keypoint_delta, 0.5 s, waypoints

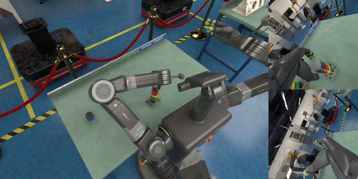R 360 408 646, -93 -7 36, 33 27 91, 96, tips 15 -12 123, 21 106 124, 4 106 125, -13 107 122, -28 104 102. L 149 749 550, 0 100 0, 11 0 -99, 57, tips 15 -10 125, 24 -83 125, 6 -83 125, -10 -40 66, -21 -39 60. Base. Camera 970, 1 83 56, 100 -1 0

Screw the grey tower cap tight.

R501500500499500500499500500t500500500 L499500499567500550431500454t500500500i500500500m500501500l500500500
